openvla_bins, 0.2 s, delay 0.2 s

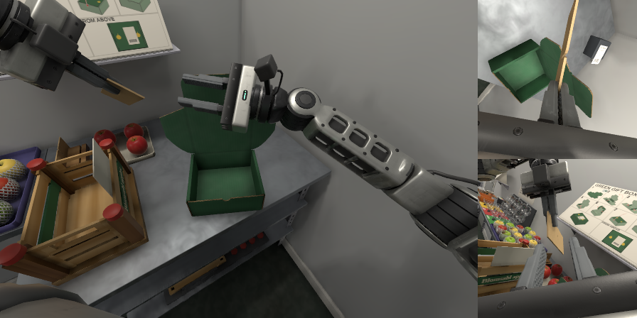R -94 -127 335, -98 -18 1, 18 -98 8, 33. L -237 -138 338, 36 22 91, 32 -94 10, 2. Base. Head 13 46. Camera 498, 0 -70 -72

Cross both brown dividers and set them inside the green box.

128 128 128 128 128 128 77 136 127 122 127 132 121 0 128 128 128 128 128
